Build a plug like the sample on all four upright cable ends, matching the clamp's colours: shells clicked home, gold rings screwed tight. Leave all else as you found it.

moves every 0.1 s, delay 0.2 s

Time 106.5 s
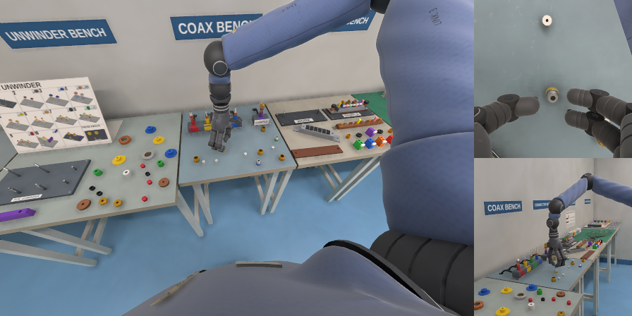C550 R482632380497600493461493408033t500471659i515527660m485527660e583501371

R500512499t500503500i500495500m500495500
R500509498t500502500i500495500m500495500
R499506499t500503500i500495500e499504502
R499502500t500503500i500495500m500495500
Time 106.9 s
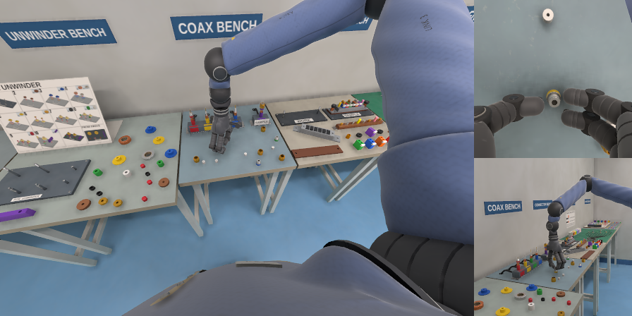C550 R482637380498600493461493408021t500478659i515521660m485521660e582504372

Rt500504500i500495500m500495500
Rt500504500i500495500
Rt500504500i500495500m500495500
Rt500504500i500495500m500495501
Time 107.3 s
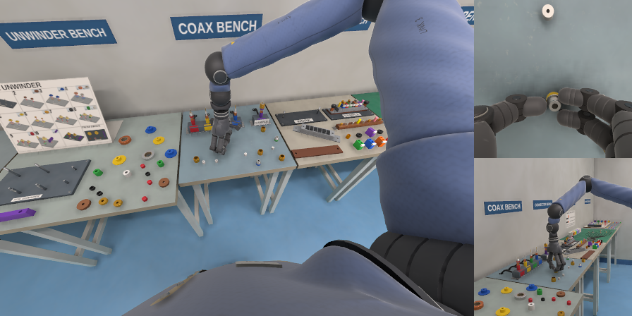C550 R482639380497600493461493408012t500481659i515515660m485515660e582505373

Rt500504500i500495500
Rt500500499i500499499m500498500
Rt500502498i500498499m500499499
R499498499t500504497i500497498m500498498
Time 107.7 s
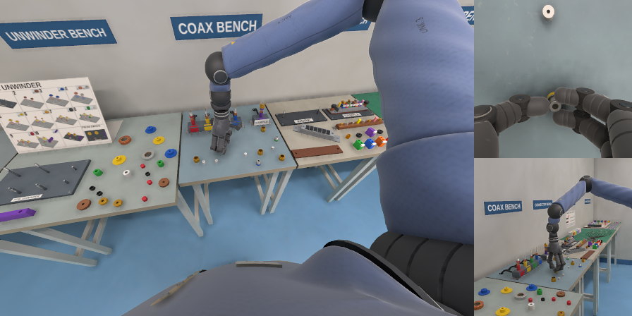C550 R482639380497600493461493408003t500485660i515510661m485510661e582505373

R497490502t500505497i500496498m500498498
R494480507m500498498
R489471516t500505497i500496498m500497498
R483466523t500503499i500497499m500498500e488483496
